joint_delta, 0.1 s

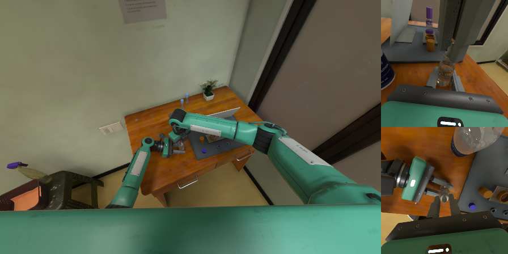R joints 58 10 -83 81 -122 86 30, 550 45 95, 0 0 -100, 66 -75 1, 23. L joints 13 4 -8 70 77 -79 84, 549 37 22, 4 -94 -33, -100 -4 -1, 30. Torso joints 725. Base. Head -1 52. Camera 131 -1 776, 62 -1 -79, -2 -100 0

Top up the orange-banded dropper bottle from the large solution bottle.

R500500500499501501499509 L501500500499501500499494 B500500500
